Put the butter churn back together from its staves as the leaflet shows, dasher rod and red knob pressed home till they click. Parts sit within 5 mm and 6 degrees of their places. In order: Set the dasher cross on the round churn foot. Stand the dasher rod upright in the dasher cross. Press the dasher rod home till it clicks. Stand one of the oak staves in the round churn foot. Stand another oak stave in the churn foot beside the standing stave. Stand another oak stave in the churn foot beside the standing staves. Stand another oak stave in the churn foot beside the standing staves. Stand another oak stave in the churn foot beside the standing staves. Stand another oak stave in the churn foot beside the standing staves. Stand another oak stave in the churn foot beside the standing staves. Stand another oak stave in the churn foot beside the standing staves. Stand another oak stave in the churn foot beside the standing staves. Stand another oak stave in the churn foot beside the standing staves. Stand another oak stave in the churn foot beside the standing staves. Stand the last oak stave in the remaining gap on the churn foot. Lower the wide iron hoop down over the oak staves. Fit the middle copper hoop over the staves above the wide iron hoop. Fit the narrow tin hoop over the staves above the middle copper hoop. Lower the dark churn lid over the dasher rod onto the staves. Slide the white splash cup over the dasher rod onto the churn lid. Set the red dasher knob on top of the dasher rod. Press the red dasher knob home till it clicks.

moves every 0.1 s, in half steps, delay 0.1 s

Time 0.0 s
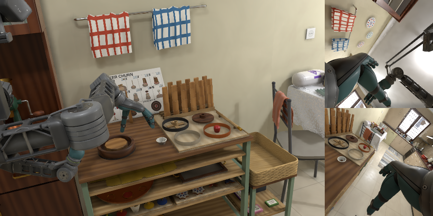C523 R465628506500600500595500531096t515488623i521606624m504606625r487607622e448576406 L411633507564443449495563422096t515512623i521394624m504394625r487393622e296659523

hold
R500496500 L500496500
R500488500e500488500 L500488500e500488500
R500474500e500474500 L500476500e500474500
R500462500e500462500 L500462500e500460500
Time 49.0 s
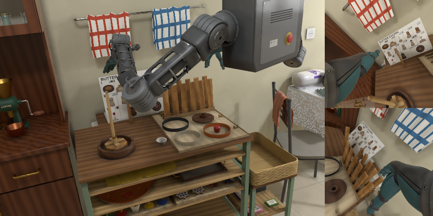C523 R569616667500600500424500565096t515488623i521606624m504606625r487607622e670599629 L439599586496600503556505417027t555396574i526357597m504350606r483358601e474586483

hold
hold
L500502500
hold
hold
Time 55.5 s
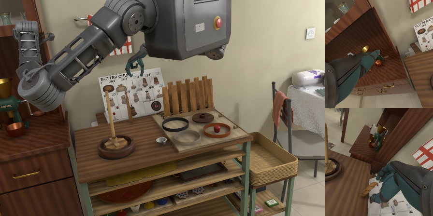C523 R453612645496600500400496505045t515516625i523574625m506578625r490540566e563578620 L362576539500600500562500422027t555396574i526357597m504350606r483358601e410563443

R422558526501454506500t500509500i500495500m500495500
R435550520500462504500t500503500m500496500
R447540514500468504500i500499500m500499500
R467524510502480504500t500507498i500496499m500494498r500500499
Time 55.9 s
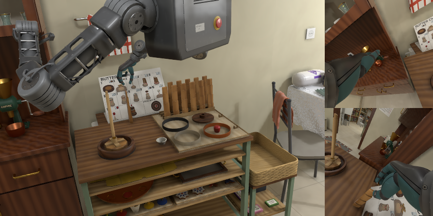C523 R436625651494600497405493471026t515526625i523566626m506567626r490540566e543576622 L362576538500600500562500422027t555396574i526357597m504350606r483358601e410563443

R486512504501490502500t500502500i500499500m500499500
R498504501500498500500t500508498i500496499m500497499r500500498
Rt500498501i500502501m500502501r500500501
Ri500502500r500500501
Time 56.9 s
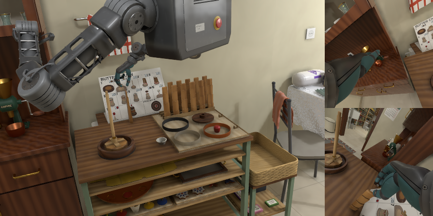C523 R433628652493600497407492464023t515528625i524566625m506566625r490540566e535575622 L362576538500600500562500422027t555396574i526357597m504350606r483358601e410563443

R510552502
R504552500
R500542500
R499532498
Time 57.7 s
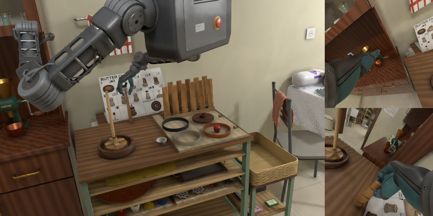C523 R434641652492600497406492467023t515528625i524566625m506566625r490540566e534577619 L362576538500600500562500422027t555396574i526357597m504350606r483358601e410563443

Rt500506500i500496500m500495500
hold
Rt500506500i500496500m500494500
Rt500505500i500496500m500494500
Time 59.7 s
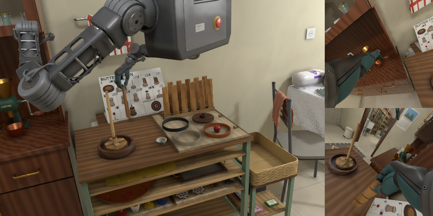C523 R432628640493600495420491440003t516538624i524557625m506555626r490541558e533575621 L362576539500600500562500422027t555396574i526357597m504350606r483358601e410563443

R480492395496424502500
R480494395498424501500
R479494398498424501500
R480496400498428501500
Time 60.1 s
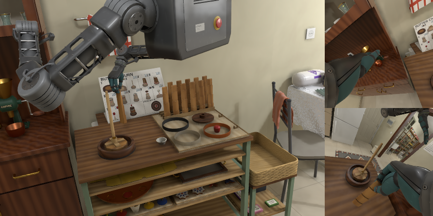C523 R428627619495599491462490408003t516538624i524557625m506555626r490542556e520572617 L362576538500600500562500422027t555396574i526357597m504350606r483358601e410563443

R483496402498440501500
R490502406498458501500
R496506417498474501500
R500510430
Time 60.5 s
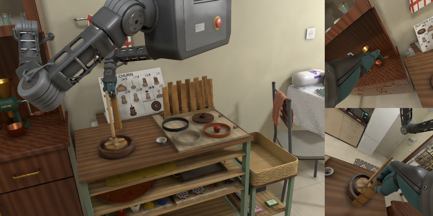C523 R425627600498599488498488401003t516538624i524557625m506555626r490542556e508569610 L362576538500600500562500422027t555396574i526357597m504350606r483358601e410563443

R501506454
R502504479499500498500
hold
hold
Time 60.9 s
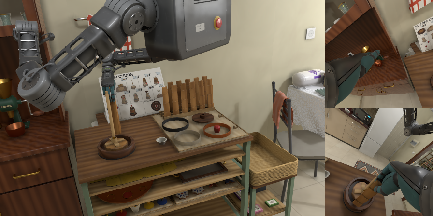C523 R425628592499599488502488401003t516538624i524557625m506555626r490542556e507572607 L362576538500600500562500422027t555396574i526357597m504350606r483358601e410563443

hold
hold
hold
hold
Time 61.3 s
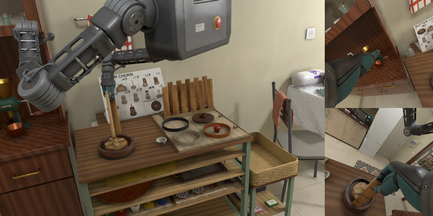C523 R425628592499599488502488401003t516538624i524557625m506555626r490542556e507572607 L362576538500600500562500422027t555396574i526357597m504350606r483358601e410563443

R499502498500498500500
R499506498501492502500
R498510496503488501500
R498510495503488501500
R499508492502490499500
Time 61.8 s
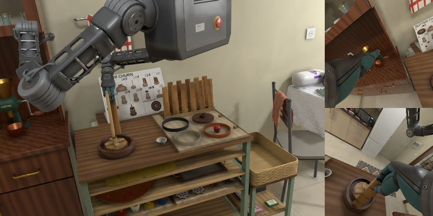C523 R425629591499599489507489401003t516538624i524557625m506555626r490542556e506571606 L362576539500600500562500422027t555396574i526357597m504350606r483358601e410563443

R501508493
R500508491
R500510491
R499510494
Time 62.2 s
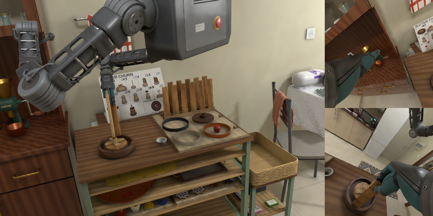C523 R425631590500599489510489401003t516538624i524557625m506555626r490542556e504570605 L362576539500600500562500422027t555396574i526357597m504350606r483358601e410563443

R501510497
R499510498t500518493i498490496r500501500
R499512498
R499512498
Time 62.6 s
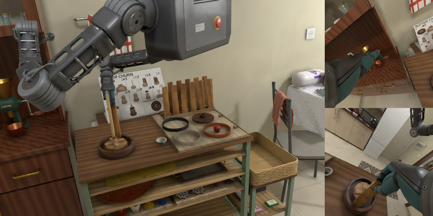C523 R425633589500599489510489401003t515538624i523557625m506555626r490543556e504571604 L362576539500600500562500422027t555396574i526357597m504350606r483358601e410563443

R499510498503498501500
R501512497
R501512497
R501512497
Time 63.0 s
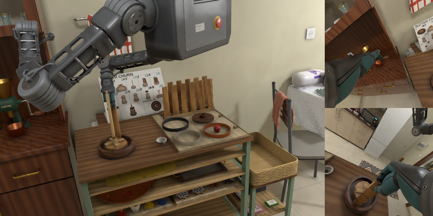C523 R425636589500600490511490401003t515538624i523557625m506555626r490543556e503571603 L362576538500600500562500422027t555396574i526357597m504350606r483358601e410563443

R498510496503502501500
R498510496
R499510498502500499500
R499508498
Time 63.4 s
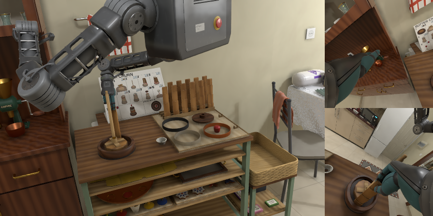C523 R425638588499600491511491401003t515538624i523557625m506555626r490543556e503572602 L362576538500600500562500422027t555396574i526357597m504350606r483358601e410563443

R502508499
R503500501
hold
hold
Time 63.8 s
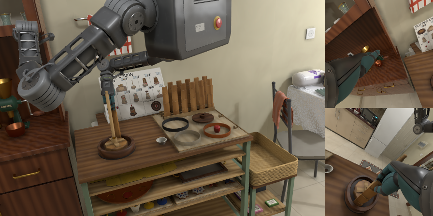C523 R425638588500600492511492401003t515538624i523557625m506555626r490543556e502571602 L362576539500600500562500422027t555396574i526357597m504350606r483358601e410563443

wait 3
R501498502
R503494501
R503494501
R504496500
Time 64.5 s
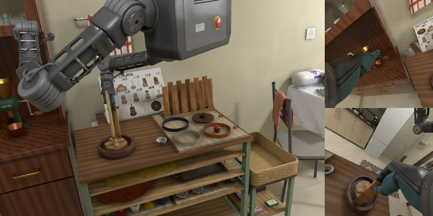C523 R425637588500600492511492401003t515538624i523557625m506555626r490543556e503571602 L362576538500600500562500422027t555396574i526357597m504350606r483358601e410563443

hold
R502502499
R500504500
R500504500
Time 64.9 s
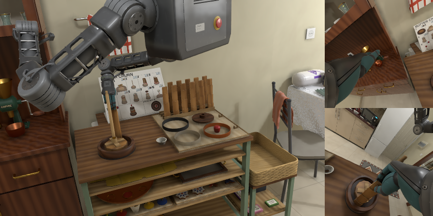C523 R426637588500600492511492401003t515538624i523557625m506555626r490543556e504572602 L362576539500600500562500422027t555396574i526357597m504350606r483358601e410563443

R500504500
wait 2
R500500500
hold
Rt500509497i499495498m500495498
Rt500501500i500499500m500499500
R500498500t500498500i500502500m500502500
Rt500496500i500504500m500504500
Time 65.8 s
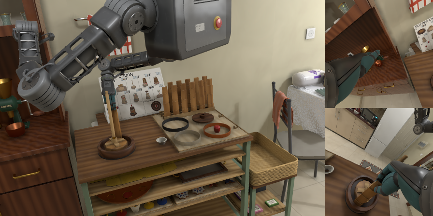C523 R426638588500600492511492401004t515537625i523557625m506555626r490543556e503572602 L362576538500600500562500422027t555396574i526357597m504350606r483358601e410563443

Rt500491499i500510500m500511499r500499502
Rr500499505
Ri500504500m500506500r500499505
Rt500498500m500501500r500499506
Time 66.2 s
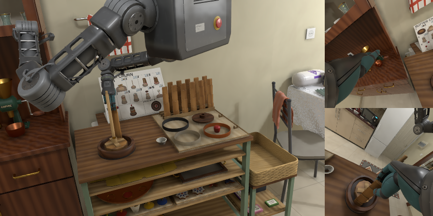C523 R426638588500600492511492401018t515531624i523564625m506563625r490542557e503572602 L362576538500600500562500422027t555396574i526357597m504350606r483358601e410563443

R500498500r500499505
R500478500r500499504
R501454502
R501442517
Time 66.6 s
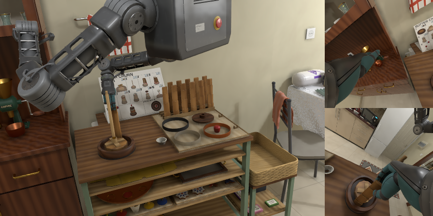C523 R426637588500600492511492401024t515527624i523566625m506566625r490541565e504572603 L362576538500600500562500422027t555396574i526357597m504350606r483358601e410563443

R504446533500504500500
R512460543500516500500
R526478545500530500500
R542494547499548498500
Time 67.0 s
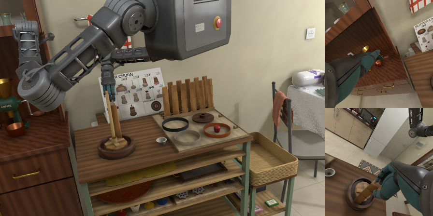C523 R426626593499600492507492401024t515527624i523566625m506566625r490540566e508572608 L362576539500600500562500422027t555396574i526357597m504350606r483358601e410563443

R552500549499562498500
R557502551500572500500
R560502552500576500500
R561502554500578500500
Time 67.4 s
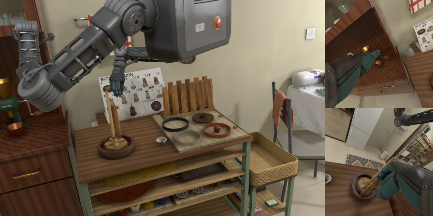C523 R435625602497600492473492404024t515527624i523566625m506566625r490540566e529580613 L362576539500600500562500422027t555396574i526357597m504350606r483358601e410563443

R561502554500578500500
R563504553500578500500
R562504552500578500500
R560504552499576498500
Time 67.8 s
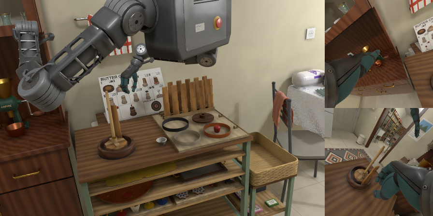C523 R448625614493600496423492437024t515527624i523566625m506566625r490540566e555585613 L362576539500600500562500422027t555396574i526357597m504350606r483358601e410563443

R560502552499576498500
R560502552500578500500
R560504552500578500500
R560504552500578500500e555516437
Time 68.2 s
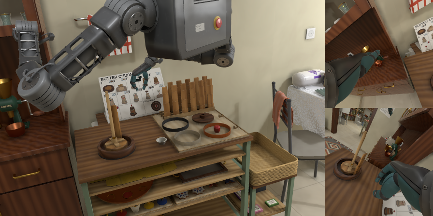C523 R461625624492600499401492486024t515527624i523566625m506566625r490540566e574586607 L362576539500600500562500422027t555396574i526357597m504350606r483358601e410563443

R560504552500578500500e539522424
R561504550499578498500e522526416
R560504552499578498500e505528417
R558504553501578497500e490530417
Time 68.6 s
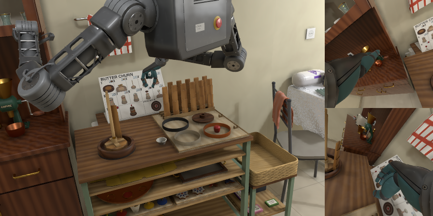C523 R473626635492600503408492539024t515527624i523566625m506566625r490540566e583589593 L362576538500600500562500422027t555396574i526357597m504350606r483358601e410563443

R559504550501578497500e476530421
R557504549501574497500
R552504545499570498500
R540504537499556498500
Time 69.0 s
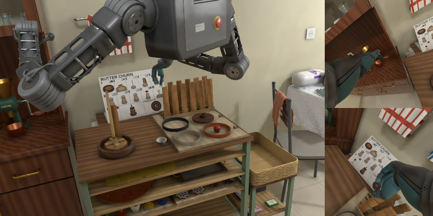C523 R485626646495600506441492580024t515527624i523566625m506566625r490540566e580595577 L362576538500600500562500422027t555396574i526357597m504350606r483358601e410563443

R528502525499542498500
R515502513499524498500
hold
R500502500
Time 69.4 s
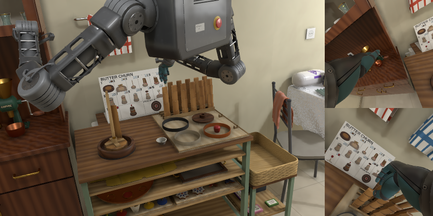C523 R492626652497600507469492595024t515527624i523566625m506566625r490540566e573597571 L362576538500600500562500422027t555396574i526357597m504350606r483358601e410563443

hold
hold
R498520501
R496540502
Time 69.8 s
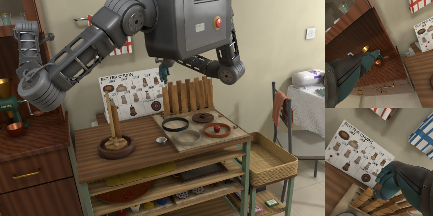C523 R492626652497600507469492595024t515527624i523566625m506566625r490540566e573597571 L362576538500600500562500422027t555396574i526357597m504350606r483358601e410563443

R497552499e510496502
R499548498e513496505
R502540499e510498502
R500532500
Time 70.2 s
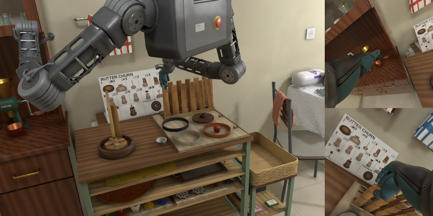C523 R492636652498600507469493595024t515527624i523566625m506566625r490540566e574597571 L362576539500600500562500422027t555396574i526357597m504350606r483358601e410563443

R500518500
hold
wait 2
Rt500505500i500495500m500495500
hold
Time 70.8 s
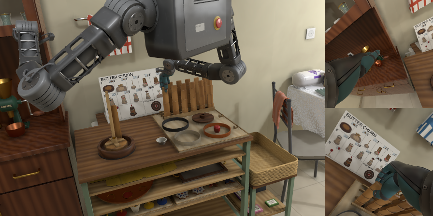C523 R492639652497600507469493595024t515527624i523566625m506566625r490540566e575597571 L362576538500600500562500422027t555396574i526357597m504350606r483358601e410563443

Ri500495500m500495500
Rt500504500i500495500m500495500
Rt500504500i500495500m500495500
Rt500504500i500495500m500495500
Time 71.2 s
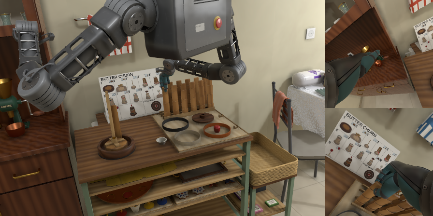C523 R492639652497600507469493595012t515533624i523560625m506560625r490540566e575597571 L362576538500600500562500422027t555396574i526357597m504350606r483358601e410563443

Rt500504500i500495500m500495500
Rt500499500i500495500m500497500
Rt500504499i500498499m500498499
Rt501512496i499496498m500496497r500500498
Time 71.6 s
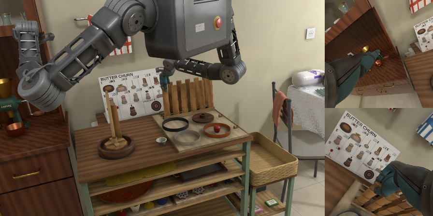C523 R492639652497600507469492595006t515534625i524555626m506555626r490540566e575597571 L362576539500600500562500422027t555396574i526357597m504350606r483358601e410563443

Rt502519493i498494497m499493496r500500497
Rt502519493i498492497m499492496r500500497
R500496500i498491496m499491496r500500497
R500474500r500500497
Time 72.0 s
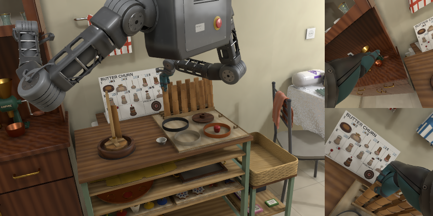C523 R492639652497600507469493595003t515537624i523555626m506555625r490541563e575597571 L362576538500600500562500422027t555396574i526357597m504350606r483358601e410563443

R497452499502498499500r500500497
R493438494502492499500m500492496r500501497
R485442485500482500500
R474460470500466500500r500501497
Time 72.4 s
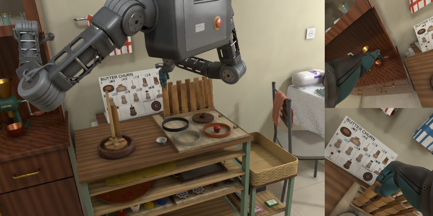C523 R491631651498600508467492594003t515537624i523555625m506554625r490541559e575597572 L362576538500600500562500422027t555396574i526357597m504350606r483358601e410563443

R464482459501450502500
R454496446501436502500
R448498440501428502500r500501499
R444500437501426502500
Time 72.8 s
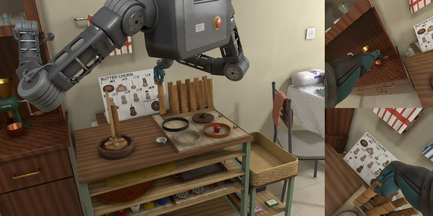C523 R485626643495600507439491579003t515537624i523555625m506554625r490542556e581594578 L362576538500600500562500422027t555396574i526357597m504350606r483358601e410563443

R444500437499424503500
R443502435499424503500
R444500437499424503500
R443500435499424503500
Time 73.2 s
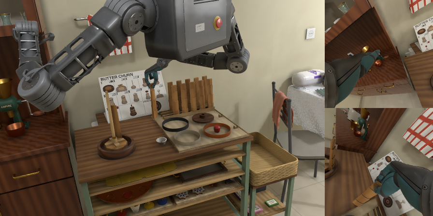C523 R473626630492600504408491538003t515537624i523555625m506554625r490543556e585589592 L362576539500600500562500422027t555396574i526357597m504350606r483358601e410563443

R442498438499424503500
R441500436499424503500
R441500436499424503500
R441500436497422503500
